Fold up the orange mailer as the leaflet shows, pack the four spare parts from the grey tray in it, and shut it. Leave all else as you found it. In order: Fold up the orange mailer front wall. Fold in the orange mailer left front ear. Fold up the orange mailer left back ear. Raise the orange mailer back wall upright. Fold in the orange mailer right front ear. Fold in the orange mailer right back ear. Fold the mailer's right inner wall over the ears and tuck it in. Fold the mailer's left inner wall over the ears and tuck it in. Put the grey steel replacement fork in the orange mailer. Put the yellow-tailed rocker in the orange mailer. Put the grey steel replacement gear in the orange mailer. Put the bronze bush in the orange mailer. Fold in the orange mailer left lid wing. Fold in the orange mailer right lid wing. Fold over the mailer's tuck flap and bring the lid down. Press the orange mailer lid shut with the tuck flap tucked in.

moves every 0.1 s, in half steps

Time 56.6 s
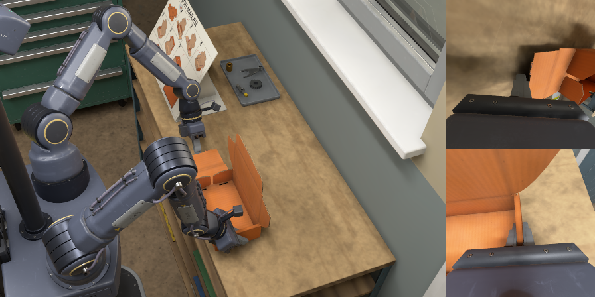C549 R529839464559577525534504406009e483718431 L494845542517586453529450419000e432735573

R501524497493500497500
R498522501 L500498496
R498516501497500499500
R497512499
R500510500
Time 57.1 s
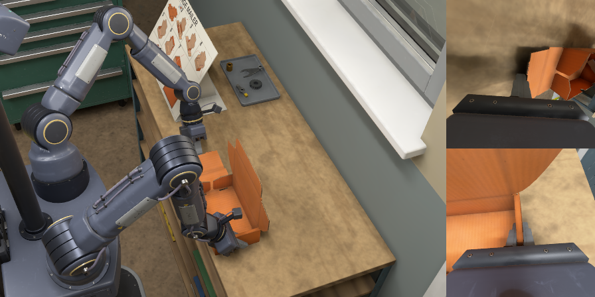C549 R529843463560577522534500406009e485722435 L495845540517587453529450418000e433735572

R500514500
hold
R499512498
hold
hold
L498492497
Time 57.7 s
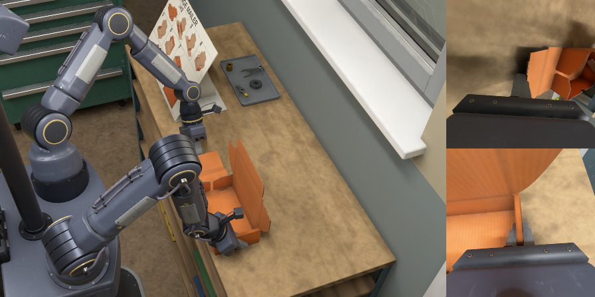C549 R529844463558579521534500406009e485721435 L495845540517587453529450418000e433735572

L499482494
L501462483
L507446473500500500530
L508446471
L508454474500500500540
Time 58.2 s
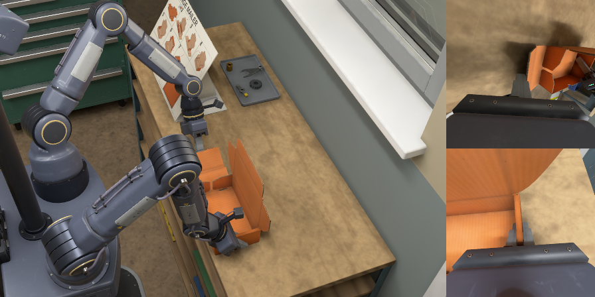C549 R529844463558579521534500406009e485721435 L496834536517587453529450418000e431728568

L508464471500500500540
L511470465500500500540
L516478450500500500540
L521488438500500500531
L521504435
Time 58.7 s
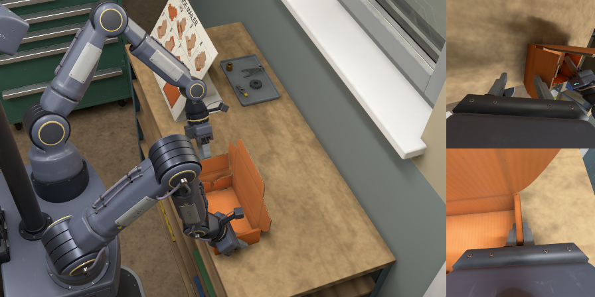C549 R529844463558579521534500406009e485721435 L500828524517587453529450418060e433724562

L520516441
L519516444
L519510444
L521504443503498498500
L521502443511496495500
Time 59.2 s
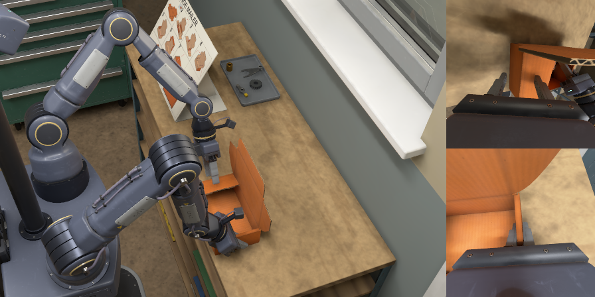C549 R529844463558579521534500406009e485721435 L506831510519587455530451418060e441725555

L516506465523494495500
L511510484534492494497
L510512496537492491500
L507514503539494490495
L508516505540494492500
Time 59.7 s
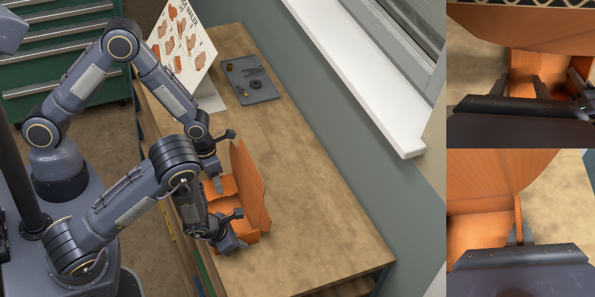C549 R529844463558579521534500406009e485721436 L509835507526595484533476409055e446718531

L507516503540494492495
L509518506538496486500
L509522511535498481460
L507522515529498475460
L509520511522498468490
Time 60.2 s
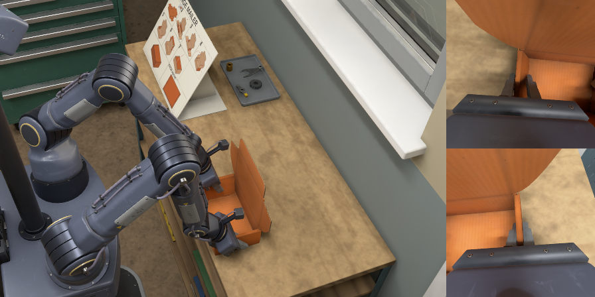C549 R529844463558579520533500406009e485721436 L510839510542590515534500406022e447718496

L511518510516500465490
L511520519513500464490
L505506520511498477473
L499498514506498491500
L501500509
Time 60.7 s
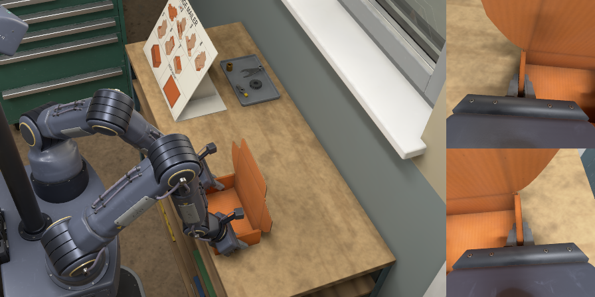C549 R529844463558579520533500405009e484721436 L512840512559578521533500406009e445727476

L502498503
L501496502
L499494503
hold
hold
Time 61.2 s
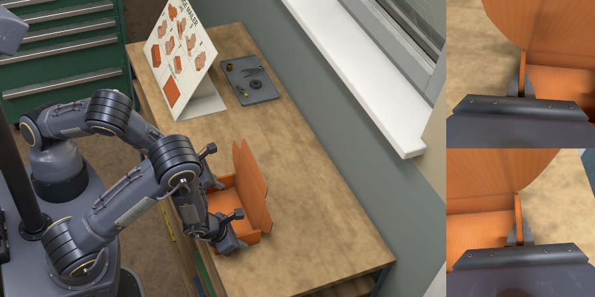C549 R529844463558579520532501405009e484721436 L512839512559578521533501406009e445727476

hold
L502502503501498497509
L502506503501498495500
R498504504 L502510503
R498500504 L502514503
R498496504 L499520503
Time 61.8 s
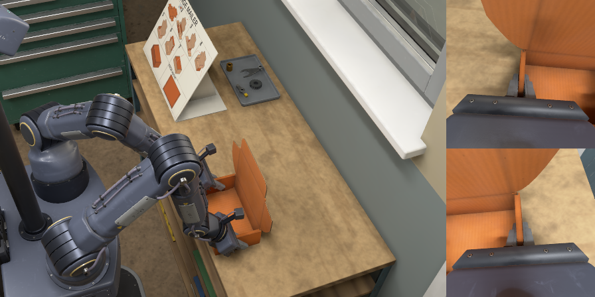C549 R529844463558579520532500405009e484721436 L512840513561576522533500406010e445729474

L498524504
L498526504
L498528504
L497528502
L498528504
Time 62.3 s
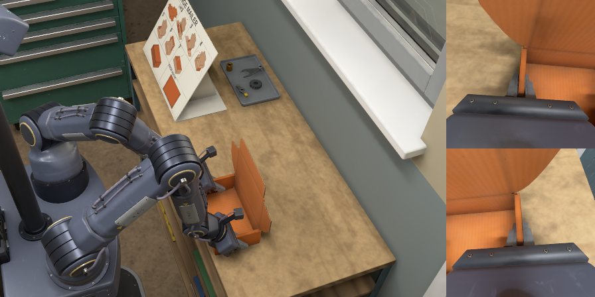C549 R529844463559578520532500405009e485721436 L512843513560577521533500406010e447731474

L498528504
hold
hold
hold
L498512504
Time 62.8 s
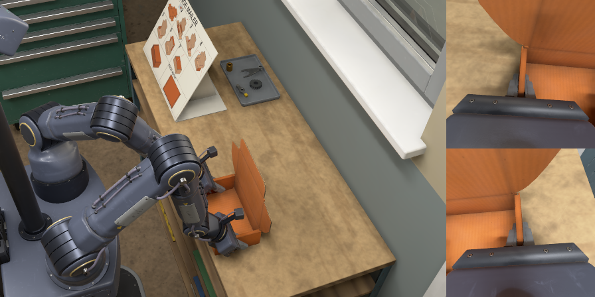C549 R529844463558579520532500405009e484721436 L512844513559578521533500406010e448730475

R500496504504496491519 L498500504501498495519
L498498504
hold
hold
R497500502
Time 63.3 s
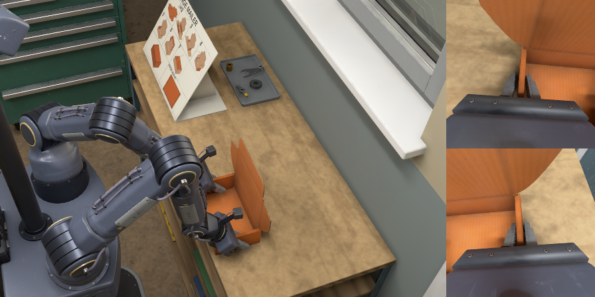C549 R529843463560577521533500406023e485721435 L512843513561577522534500406029e447731473

R496502500501498497500
R495498499 L496498500
R497472499 L496472500
R497444499502502499500 L497438499501498502500
R497438499504508507500 L493410500496500509500
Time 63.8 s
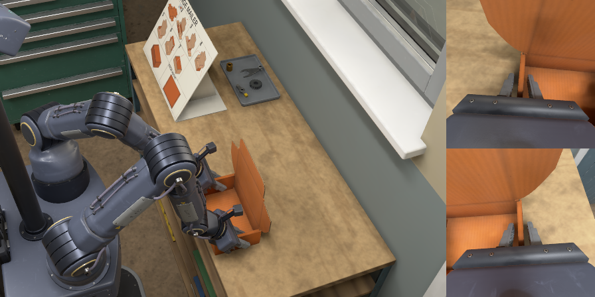C549 R529837463560577522534501406028e480717433 L512837513560577522534501406029e443726475

R495450499507514515500 L486398504493500519500
R496464500509518523500 L466406521489500528500
R494472501511522526516 L439422535488500533526
R494474501511524526500 L419442547489500535500
R493474500513524525500 L406458553487500536500
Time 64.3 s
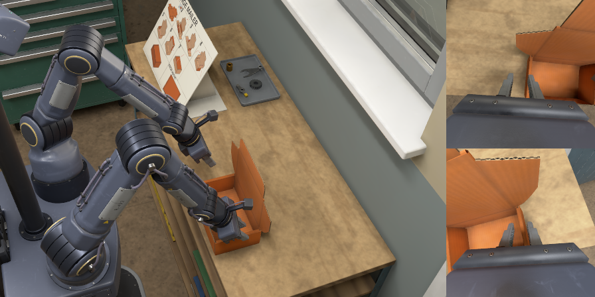C549 R528828463548586520516514402028e468708434 L501815519540591515534500406039e426703506

R492474498514524527500 L399466557487500536500
R490476495512522528500 L404470554488500533500
R489476493512522528500 L419476545490500530500
R488476491511524526500 L440484532493500523500
R487478489511524526500 L467490515497500514500
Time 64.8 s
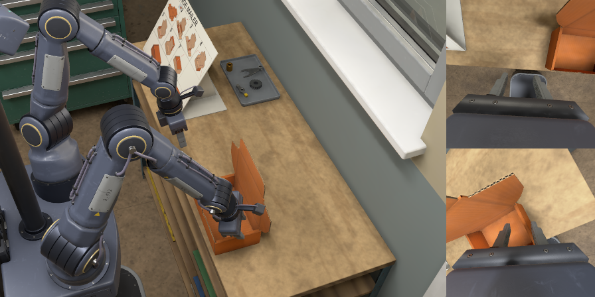C549 R525821462530593522489526404044e460705440 L479807532514599505534500406055e412698526

R487478489512522528500 L489496505
R484480486512522528500
R483482484512524528500 L499500498500500500500
R483482484512524528500e507500496 L497500499
R483484484512522523500e509502495
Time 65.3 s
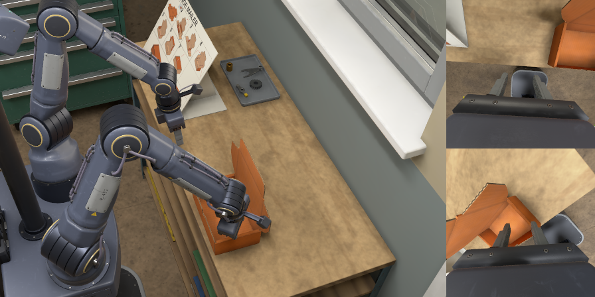C549 R522816458511595528462530413044e460704439 L478807532511599504534500406055e411698526

R488490488507512515500
hold
R497500499501500502500
hold
hold
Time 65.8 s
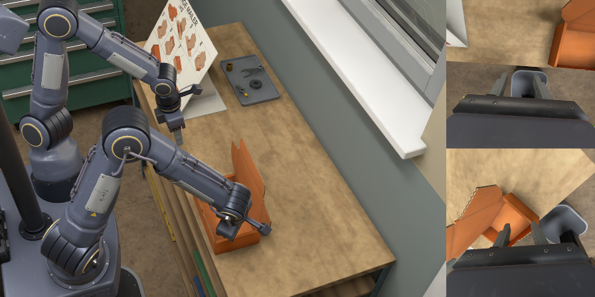C549 R520815457506595531455530416044e461705439 L478807532511599504534500406055e411698526

hold
hold
R497500499
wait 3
B500501497
B499506490
B498512479
B497519468
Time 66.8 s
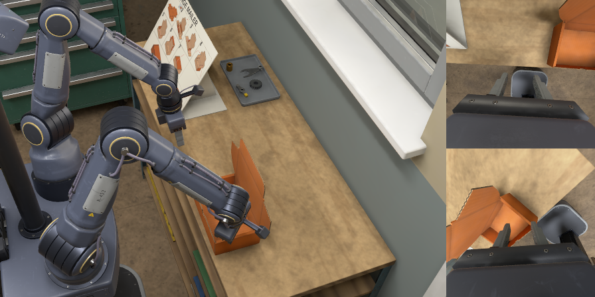C549 R519815455507595531453530417044e459705439 L479807531512599504531500405055e412698528

B496525457
B495531447
B495536438
B495539433
B495543426
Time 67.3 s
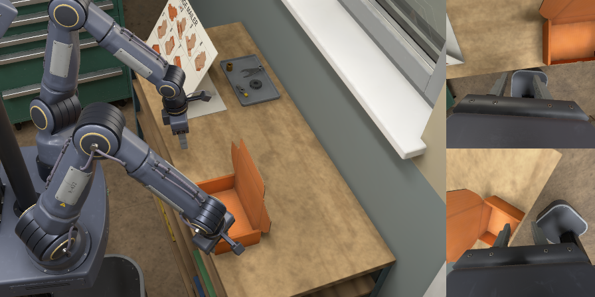C549 R508815445513595529437530429044e446705441 L484807528512599502511500401055e418698538

R498500501 B495544424
B495547418
B494547420
B494546421
B495544424
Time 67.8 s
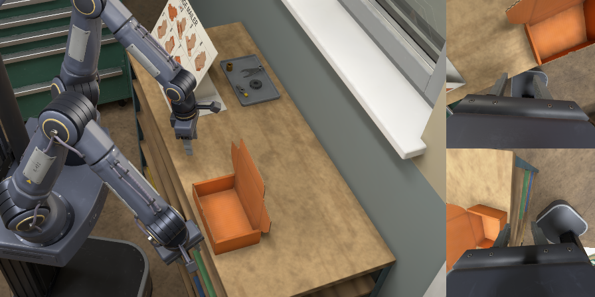C549 R489815436521595524419530450044e428705450 L490807522512599498482500402055e430698550

B495542428
B495539433
B495536439
B496531447
B496524458
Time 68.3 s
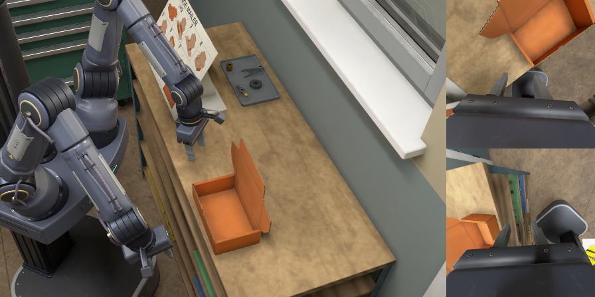C549 R472815432526595518409530470044e417705460 L494807516511599495459500409055e442698558

B497518468
B498512479
B499506490
hold
hold
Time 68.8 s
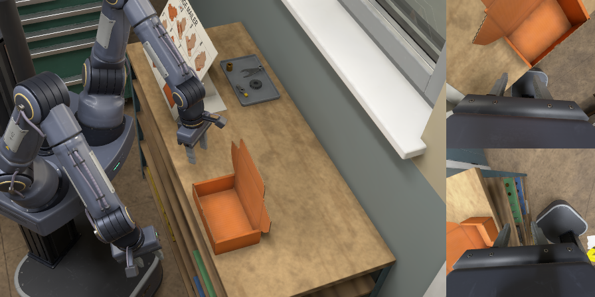C549 R467815432527595516408530477044e413705464 L494807514511599494453500412055e445698559

hold
hold
R488492503511510503500 L518480517
R478488502523518507500 L537460534
R475486501527522509500 L554446547
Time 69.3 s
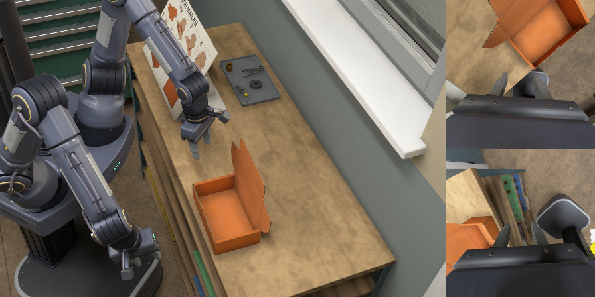C549 R465814432526594522406529485044e413705462 L498803517511599494453500412055e445697563

R475486501529522508500 L565442556500498500500
R476484503530524510500 L574448563500492500500
R476484503530524510500 L579460564500486500500
R476486503529522508500 L583474564501482502500
R475486501529522508500 L585484566501480502500
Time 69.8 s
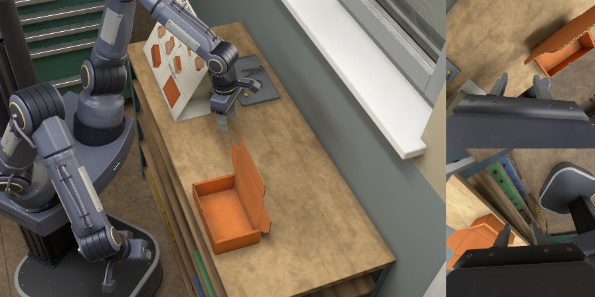C549 R459810432525588541403521513044e412706456 L518791533510599495461499408055e449699568

R475484501527522509500 L583490567501480502500
R476484503527524509500 L581494572500480500500
R476484503529524508500 L569500582500480500500
R477484500530522510500 L553506594500480500500
R477482500530522510500 L532510602500480500500
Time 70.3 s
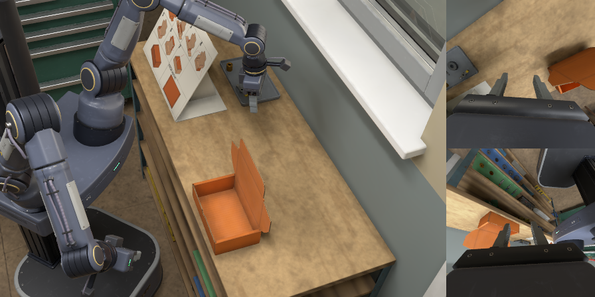C549 R453807432528577557407507537044e412707450 L538791554510599497478499402055e460703566

R478484502527520509500 L513514609500480500500
R485490502516514504500 L496516608500480500500
L487520609501480502500e505504520
L485520610501478502500
L485520605501480502500
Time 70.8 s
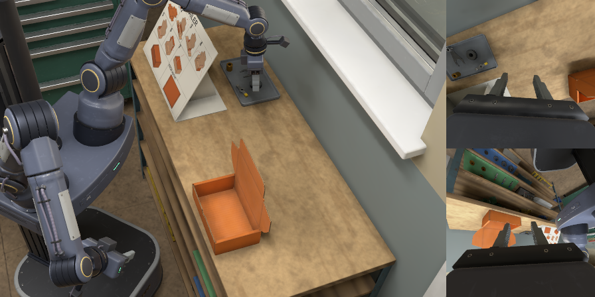C549 R450804433531571564411497546044e411708447 L538796583509600499497499400055e462704573

L485520605501480502500
L485520605500480500500
L485518605500480500500
L484520608501480502500
L484520608501480502500
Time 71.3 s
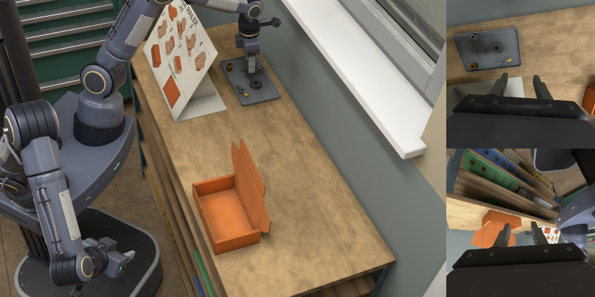C549 R450804433531571563411498546044e411708447 L534801611507600500516499401055e466708580

L485520605501480502500
L488526603501480502500
L493534603501480502500
L502548592500480500500
L513562583500480500500
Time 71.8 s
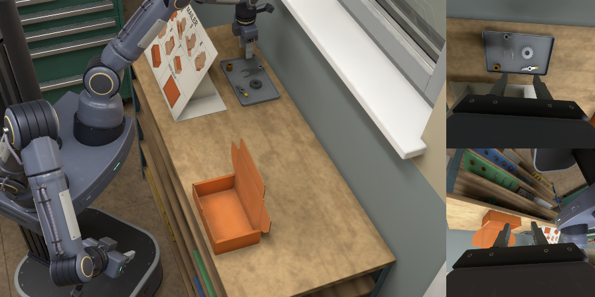C549 R450804433531571563411498546044e411708447 L532810638505600501534499406055e477719589

L522574571500486500500
L525580560501490502500
L517574539
L508562516
L501536502e514522501
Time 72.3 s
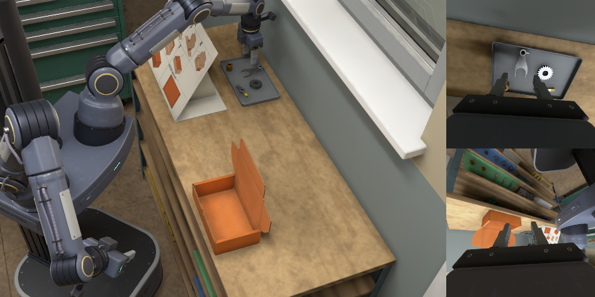C549 R450804433531571563411498546044e411708447 L537830652504600502541500409055e488737598

L499510498e507508493
hold
hold
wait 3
R496500498 L496496498
Re509504504
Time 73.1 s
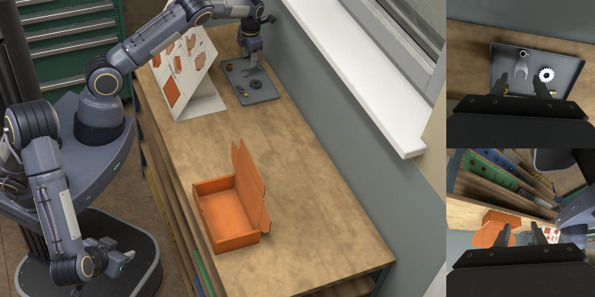C549 R450804433531571563411498546044e411708447 L537832652504600502541500409055e489737598

hold
hold
hold
L495516499
L491536496499502498500
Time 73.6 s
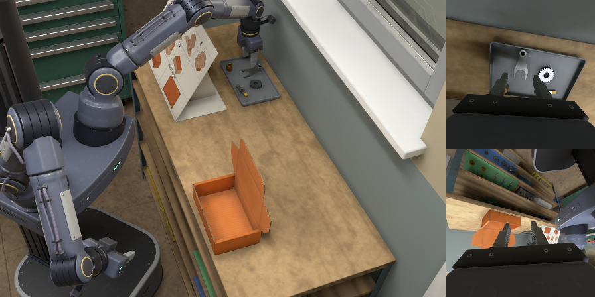C549 R450805433531571563411498546044e412709448 L537833651504600502541500409055e489738598

L491548496
L493548497502502499500
L496542498
L497532499
L498514501
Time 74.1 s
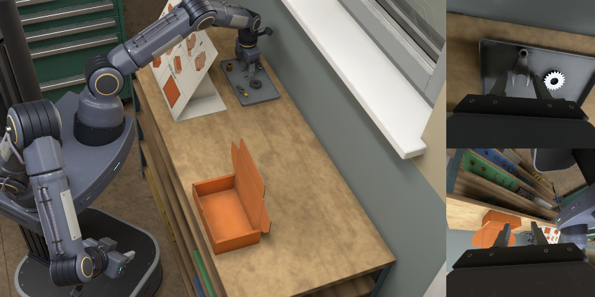C549 R450805433531571563411498546044e412709448 L536844651505600502540500408055e491743599

R497498499 L497502499
hold
L497498499500500500460
L499498498500500500460
L497498499500500500460
L497498499500500500460
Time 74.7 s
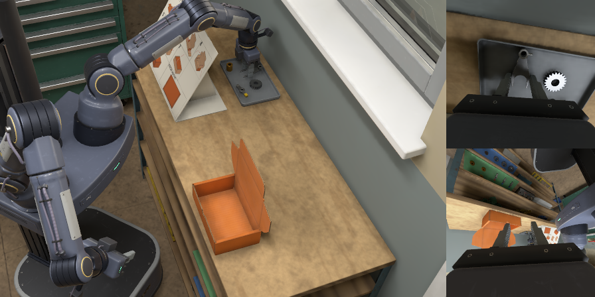C549 R450804433531571563411498546044e412709448 L536845651505600502540500408040e491743599

L497498499500500500490
L497498499500500500490
L497498499500500500490
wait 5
L497472499
L498444497
L498418482
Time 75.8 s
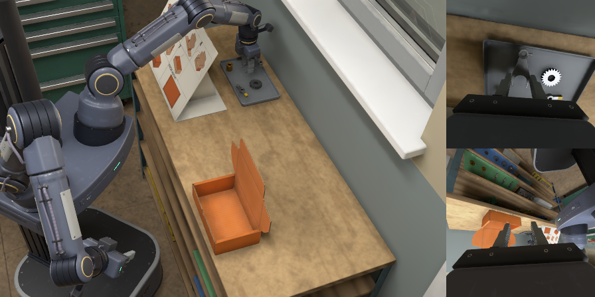C549 R450804433531571563411498546044e412709448 L536838651505600502540500408040e490740599

L499408463
L499410444
L498414428
L499418421
L497420422
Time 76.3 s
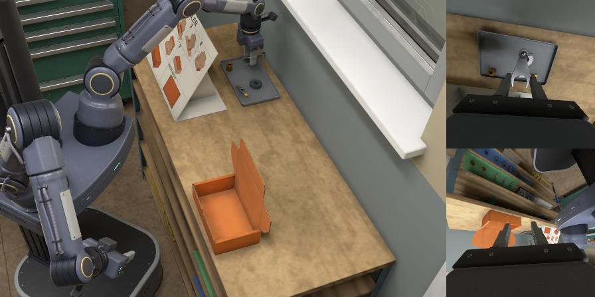C549 R450804432531571563411498546044e412709448 L536815634505600503540500408040e482723588

L497422418498502501500e459446452
L495426414e459450455
L491434409500502500500e453452461
L487442405e447456467
L482452401500502500500e447462471
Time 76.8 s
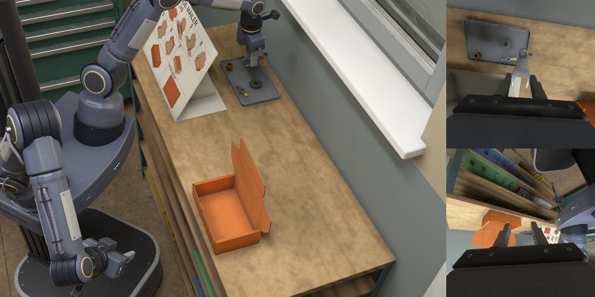C549 R450805432531571563411498546044e412709448 L534798610505600503539500408040e469709577

L481460399e449466475
L479466396498502501500e453470480
L478470394e455474483
L477470397500502500500e458480486
L479470396
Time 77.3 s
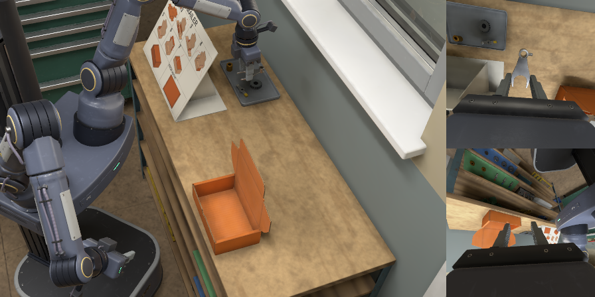C549 R450805432531571563411498546044e412709448 L529790582505600503537501407040e456701572

L477470397
L478470394498502501500
L476470395
L478470394
L477472397499502498500
